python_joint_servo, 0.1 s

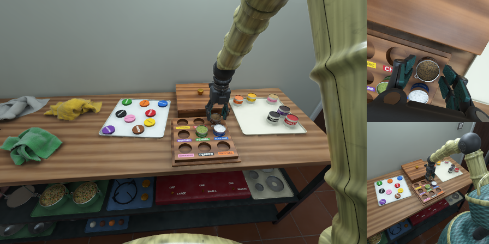R joints 142 -7 2 101 6 -41 -4, 756 -145 888, 0 0 -100, 10 -100 0, 66. Torso joints 526. Base. Head 1 41. Camera 135 1 1382, 75 2 -66, 2 -100 0
arm.servo_j([2.481, -0.121, 0.040, 1.766, 0.109, -0.715, -0.072])
arm.gripper.move(0.066)
torso.move(0.526)
base.move(0.000, 0.000, 0.000)
head.move(0.021, 0.719)

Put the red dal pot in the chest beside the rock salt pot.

arm.servo_j([2.510, -0.107, 0.031, 1.728, 0.098, -0.784, -0.077])
arm.gripper.move(0.067)
